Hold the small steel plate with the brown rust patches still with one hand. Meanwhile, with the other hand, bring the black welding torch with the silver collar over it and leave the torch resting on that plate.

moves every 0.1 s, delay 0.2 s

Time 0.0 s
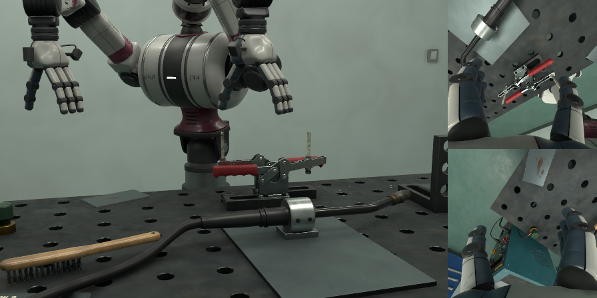C510 R399529549500600500584500446126t500425645i523574647m500574647r477574647e398466628 L515528524500600500416500554126t500576645i523426647m500426647r477426647e490443595

hold
L500501500
L500504501502502500500
L501510501506505499500e511500490
L502516502509509499500e520499484
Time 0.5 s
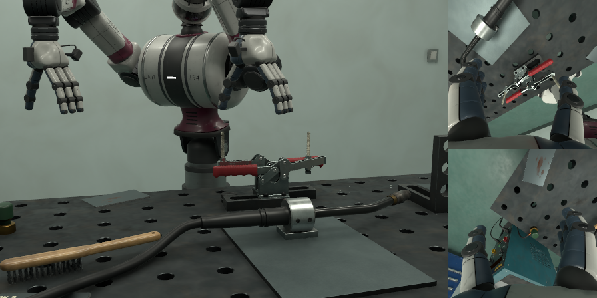C510 R399529549500600500584500446126t500425645i523574647m500574647r477574647e398466628 L515528524500600500416500554126t500576645i523426647m500426647r477426647e490443595

L502520501511512500500e527500479
L502523500513515500500e532503474
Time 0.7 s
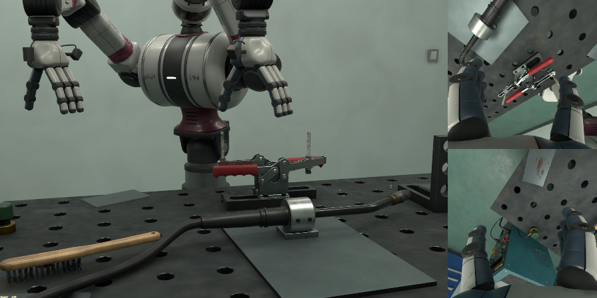C510 R399529549500600500584500446126t500425645i523574647m500574647r477574647e398466628 L516530525501600504417499556126t500576645i523426647m500426647r477426647e492443593

L502524498513518500500e539506470
L502524494511521501500e545508470
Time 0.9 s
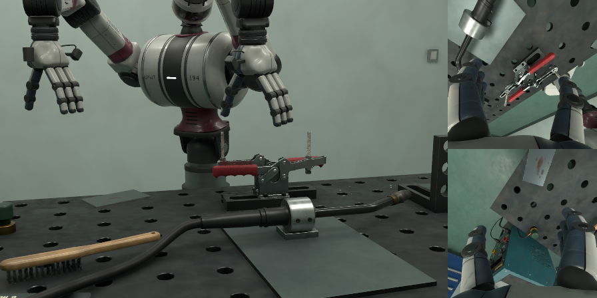C510 R399529549500600500584500446126t500425645i523574647m500574647r477574647e398466628 L516534525502599511422494563126t500576645i523426647m500426647r477426647e497443589

L502522489508522502500e550512469
L503519482505522503500e553516471
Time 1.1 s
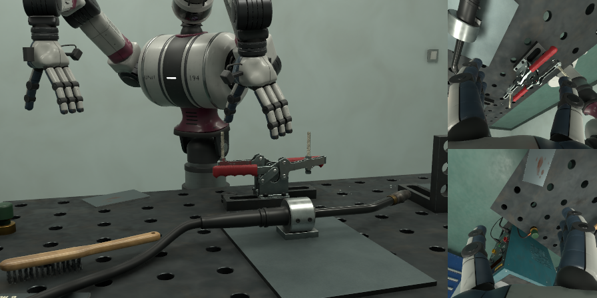C510 R399529549500600500584500446126t500425645i523574647m500574647r477574647e398466628 L516538525503598519428489569126t500576645i523426647m500426647r477426647e505445582

L504515476501521505500e555520473
L506511470497519505500e555524476
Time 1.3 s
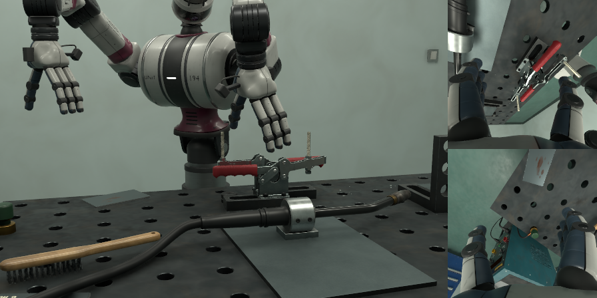C510 R399529549500600500584500446126t500425645i523574647m500574647r477574647e398466628 L517543524506597525440483578126t500576645i523426647m500426647r477426647e515447576

L509506465494516505500e554526482
L513503463491512505500e552528486
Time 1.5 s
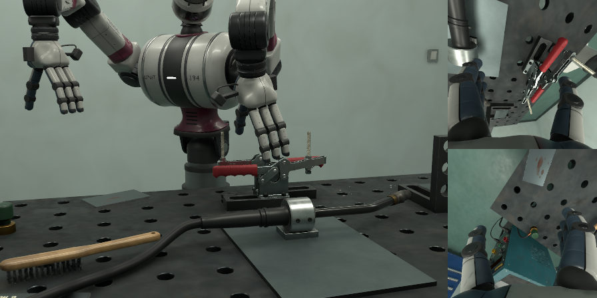C510 R399529549500600500584500446126t500425645i523574647m500574647r477574647e398466628 L518547518508596527457479588126t500576645i523426647m500426647r477426647e526451570

L516500462489508505500e548528490
L519497465488505505500e542525494
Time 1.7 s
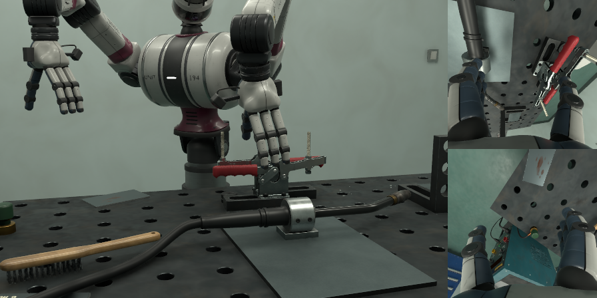C510 R399529549500600500584500446126t500425645i523574647m500574647r477574647e398466628 L519548511507597523469481593126t500576645i523426647m500426647r477426647e537457565

L521496469489502504500e536523497
L521496475491500503500e529520499
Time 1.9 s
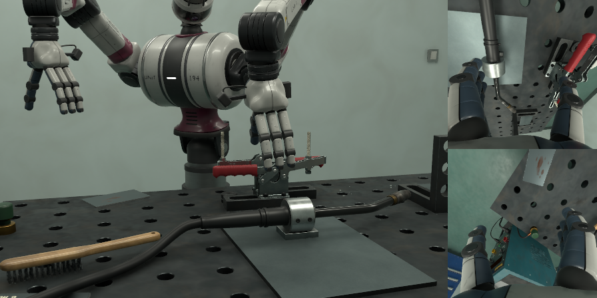C510 R399529549500600500584500446126t500425645i523574647m500574647r477574647e398466628 L521549505506598517474485595126t500576645i523426647m500426647r477426647e547463563

L518497481493499501500e521516499
L512498488495499501500e514510500
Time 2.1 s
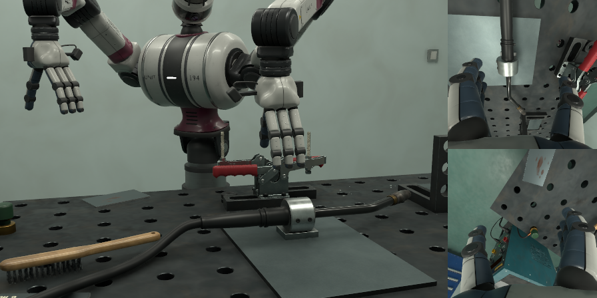C510 R399529549500600500584500446126t500425645i523574647m500574647r477574647e398466628 L525548497502600509478492597126t500576645i523426647m500426647r477426647e555468562

L505499494497500500500e506504501
hold
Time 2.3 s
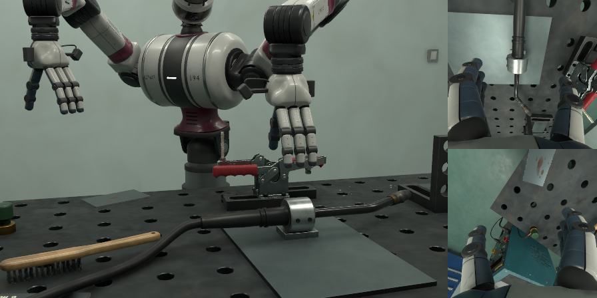C510 R399529549500600500584500446126t500425645i523574647m500574647r477574647e398466628 L530547492500600503477497597126t500576645i523426647m500426647r477426647e560471562

hold
hold
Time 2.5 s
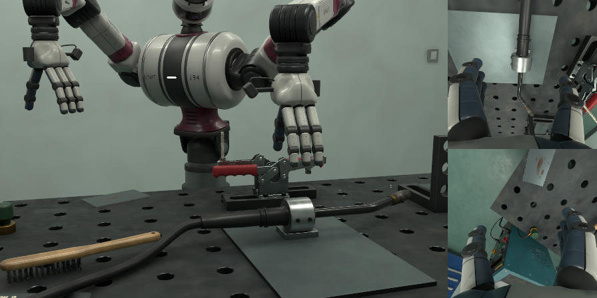C510 R399529549500600500584500446126t500425645i523574647m500574647r477574647e398466628 L532547490500600500477500597126t500576645i523426647m500426647r477426647e561472562

hold
R501503502501502499500t500505500i500495500m500495500r500495500 L500501501t500495500i500505500m500505500r500505500
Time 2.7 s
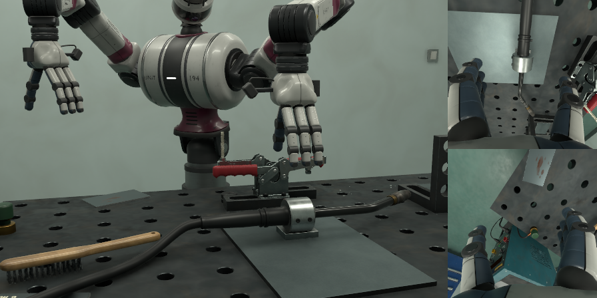C510 R399529549500600500584500446126t500425645i523574647m500574647r477574647e398466628 L532547490500600500477500597126t500576645i523426647m500426647r477426647e561472562

R503507504501504497500t500512500i500488500m500488500r500488500 L500502500t500488500i500512500m500512500r500512500
R505511506502506494500 L500503500t500488500i500512500m500512500r500512500
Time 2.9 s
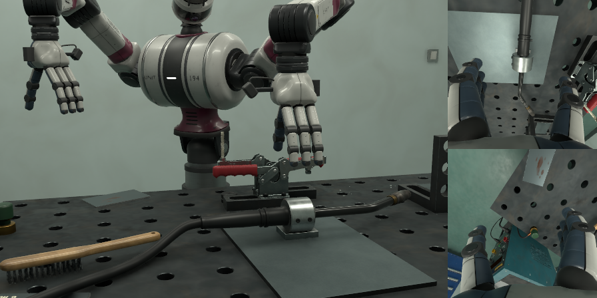C510 R399529549500600500584500446126t500425645i523574647m500574647r477574647e398466628 L532547490500600500477500597126t500576645i523426647m500426647r477426647e561472562

R506512507503508492500t500510499i500490499m500490499r500490499 L500503500t500490500i500511500m500511500r500511500
R507515508503511490500t500507499i500489499m500489499r500489499 L500505500t500493500i500510500m500510500r500510500
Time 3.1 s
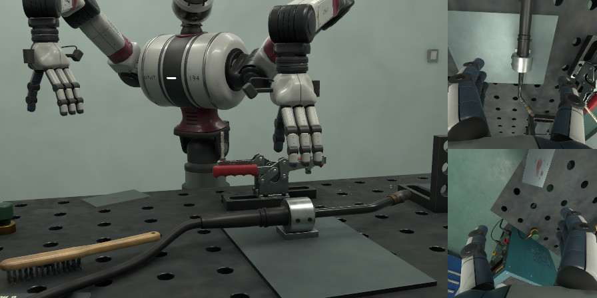C510 R400531549502600501583499444121t500429646i523568647m500568647r477568647e397466628 L532547490500600500477500597122t500571645i523431647m500431647r477431647e561472562

R507515508503513489500t500506500i500489500m500489500r500489500 L500506500t500494500i500504500m500504500r500504500
R506515509503514488500t500506500i500488500m500488500r500488500 L500506500t500494500i500504500m500504500r500504500
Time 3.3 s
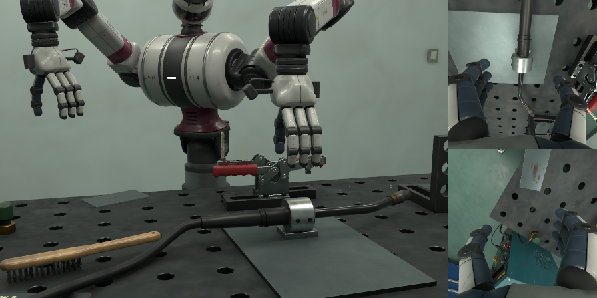C510 R401533551507600502579496439107t500436645i523561647m500561647r477561647e395467629 L532548490500600500477500597107t500564645i523439647m500439647r477439647e561473562

R506514508503513487500t500507500i500487500m500487500r500487500 L500506500t500498500i500501500m500501500r500501500
R506514508502513487500t500508500i500488500m500488500r500488500 L500507500t500490501i500508500m500508500r500508500
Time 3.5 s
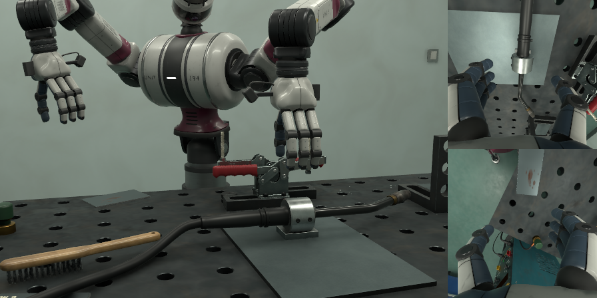C510 R403536553515599503573491432097t500440645i523554646m500554646r477554646e392468630 L532549490500600500477500597099t500561646i523444647m500444647r477444647e561473562

R505513507501513487500t500509499i500488500m500488500r500488500 L500509501t500498499i500502500m500502500r500502500
R505512507500514487500t500509499i500488500m500488500r500488500 L501509501t500498500
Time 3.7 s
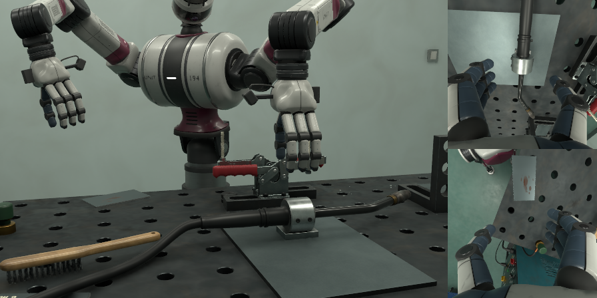C510 R405539554524597503565486425087t500443645i523548647m500548647r477548647e388469631 L532550490500600500477500597096t500558646i523444647m500444647r477444647e561473561

R505512507500514487500t500510500i500488500m500488500r500488500 L501510500t500486499i500507500m500507500r500507500
R505513508499513487500t500510500i500488500m500488500r500488500 L500511500t500501500i500499500m500499500r500499500
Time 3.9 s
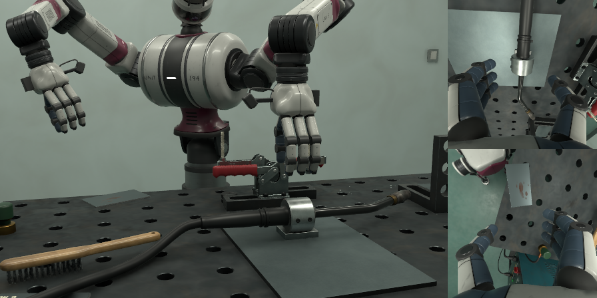C510 R406542556533594501556481419076t500447645i523541647m500541647r477541647e384470633 L532552490500600500477500597088t500554646i523448647m500448647r477448647e561474561

R505513508498513487500t500511500i500488500m500488500r500488500 L500512500t500502499
R505512508498513487500t500512500i500488500m500488500r500488500 L500511500t500506499
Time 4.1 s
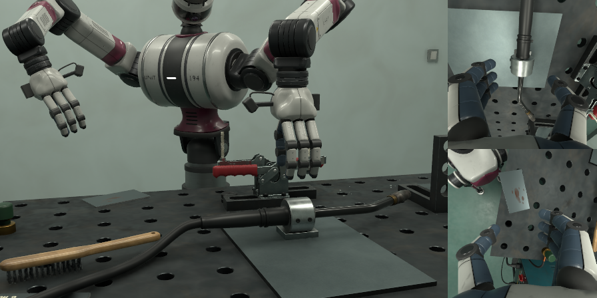C510 R407544557542591497545477414064t500452645i523534647m500534647r477534647e380471635 L532554490500600500477500597088t500554646i523448647m500448647r477448647e561475561

R505513507497513487500t500512500i500488500m500488500r500488500 L500510500
R505514507497513488500t500512500i500495500m500495500r500495500 L500509500
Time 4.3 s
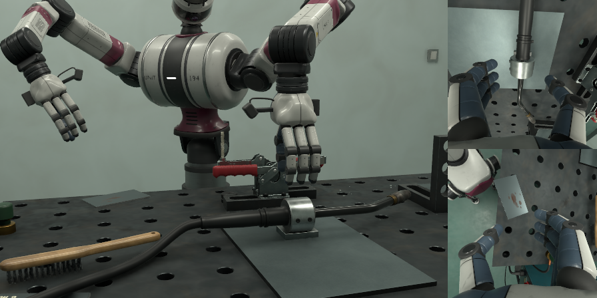C510 R408547559550587492535472411052t500457645i523527647m500527647r477527647e375472639 L532556490500600500477500597085t500551646i523449647m500449647r477449647e561475560

R505514508496514488500t500512500i500495500m500495500r500495500 L500509500
R505515508495514488500t500512500 L500508500
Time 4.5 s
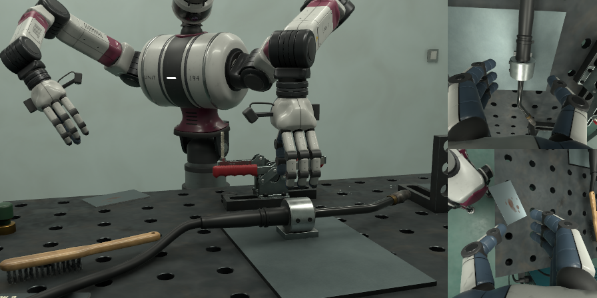C510 R410550560556581485523467408039t500464645i523520647m500520647r477520647e370473642 L532558490500600500477500597090t500555645i523447647m500447647r477447647e561476560

R505516509495513488500t500512500 L500507501
R506518509495513488500t500503499i500497499m500497499r500497499 L500506500
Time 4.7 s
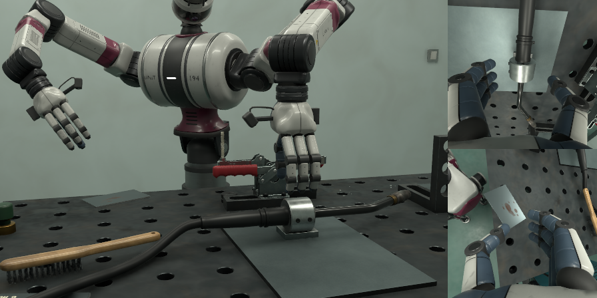C510 R411552561560578480515465408032t500468645i523518647m500518647r477518647e365476646 L532560490500600500477500597090t500555645i523447647m500447647r477447647e561477560

R507518509494513489500t500513495i500492497m500492497r500492497 L500506500
R507519509494512491500t500503500i500499500m500499500r500499500 L500505500
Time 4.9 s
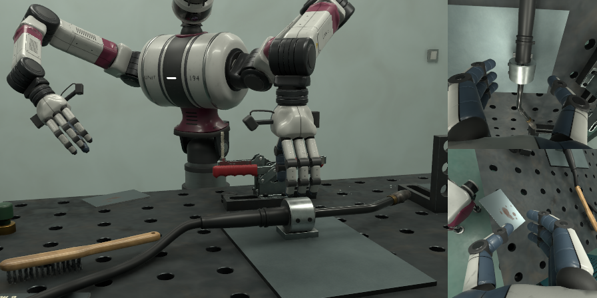C510 R412556563564570469499460409022t500477645i523516647m500516647r477516647e360479651 L532562490500600500477500597090t500555645i523447647m500447647r477447647e561477559

R506520508495510492500t500511497i500496499m500496499r500496499 L500504500
R506518507497506495500t500498502i500504501m500504501r500504501 L500503500
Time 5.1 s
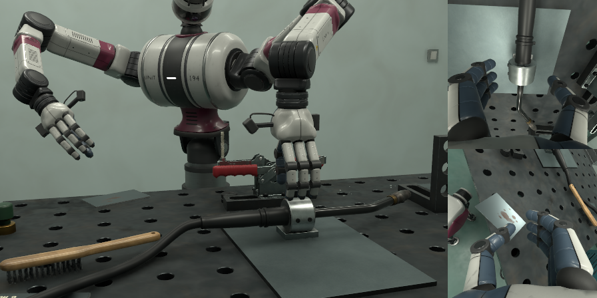C510 R413559564566565462490457410018t500479645i523515646m500515646r477515646e355484655 L532563490500600500477500597090t500555645i523447647m500447647r477447647e561478559

R504516505t500503500i500499500m500499500r500499500
R503509503t500497502i500503501m500503501r500503501 L500501500
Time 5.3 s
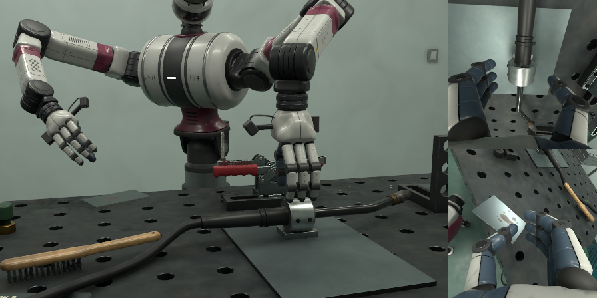C510 R415563566566558452478454414010t500484643i523512646m500512646r477512646e351490658 L532564490500600500477500597090t500555645i523447647m500447647r477447647e561478559

Ri500502501m500502501r500502501
hold
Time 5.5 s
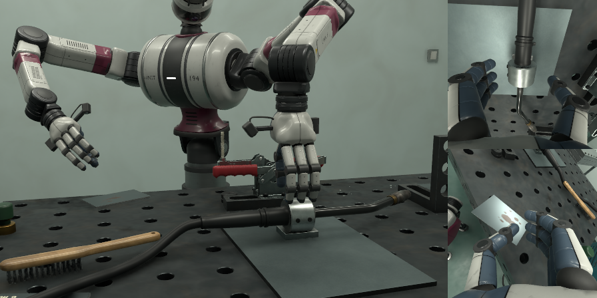C510 R416567567566556450475453415010t500485644i523513646m500513646r477513646e350493659 L532564490500600500477500597090t500555645i523447647m500447647r477447647e561478559

hold
R502505498499499500500 L500505499t500492500i500504500m500504500r500504500
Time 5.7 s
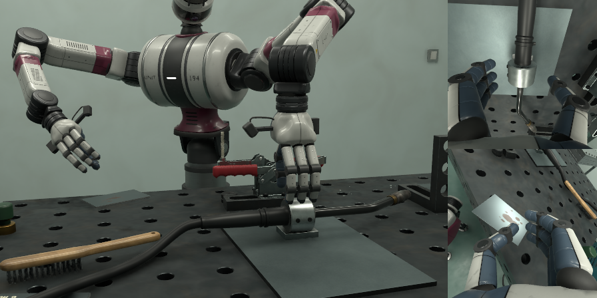C510 R416568567566556450476453415012t500484644i523514646m500514646r477514646e350494659 L532565490500600500477500597090t500555645i523447647m500447647r477447647e561478559

R503511497499498501500 L500512499
R504521496498498502500 L499522499e500511495
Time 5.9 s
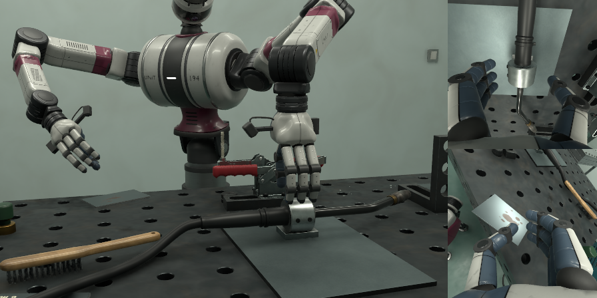C510 R416568567566556450476453415013t500483645i523514647m500514647r477514647e350494659 L532565490500600500477500597090t500555645i523447647m500447647r477447647e561478559

R505526496497497502500 L499528499t500498500i500504500m500504500r500504500e499514493
R504527497 L500529500i500504500m500504500r500504500e498513494
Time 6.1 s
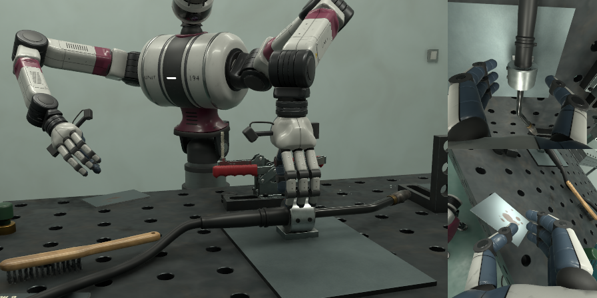C510 R417571567567556451477452415013t500483645i523514647m500514647r477514647e350496657 L532568490500600500477500597081t500549645i523450647m500450647r477450647e560479558

R502525498499499501500 L499526500500500501500t500505500i500504500m500504500r500504500
R500520499 L499520500i500504500m500504500r500504500
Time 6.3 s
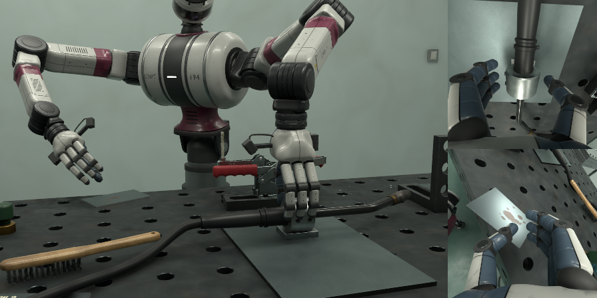C510 R418576566567556451480450416013t500483645i523514647m500515647r477515647e350500656 L532574490500600500477500597079t500548645i523452647m500452647r477452647e560482557

R501512500 L500513500i500504500m500504500r500504500
R501506501 L501506500i500504500m500504500r500504500
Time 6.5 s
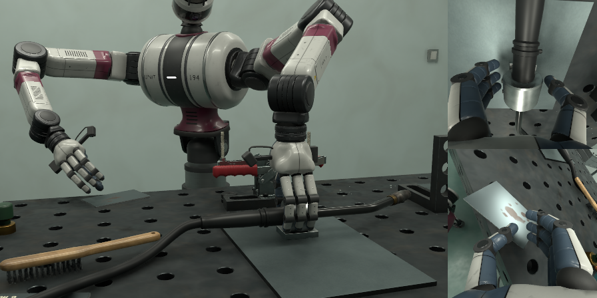C510 R418581566567556451480450416013t500483645i523514647m500515647r477515647e350505654 L531578490500600500477500597078t500549645i523453647m500453647r477453647e559485555

Li500505500m500505500r500505500
L500501500i500505500m500505500r500505500
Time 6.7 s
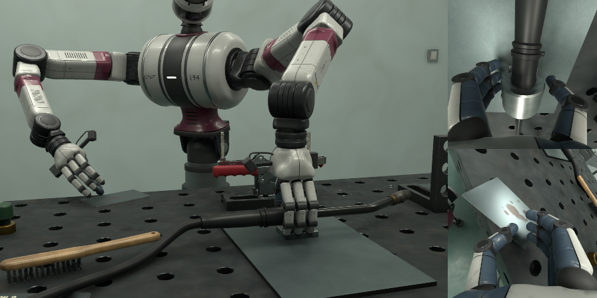C510 R419584566567556451481450416013t500483645i523514647m500515647r477515647e351507654 L531582490500600500477500597078t500552645i523456647m500456647r477456647e559486555

Li500505500m500505500r500505500
Li500505500m500505500r500505500
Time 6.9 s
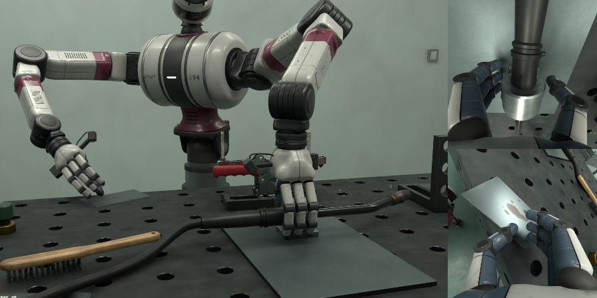C510 R419584565567556451481450416013t500483645i523514647m500515647r477515647e351507654 L532582490500600500477500597076t500552645i523459647m500459647r477459647e559486554

Li500505500m500505500r500505500
R500501500 Li500505500m500505500r500505500
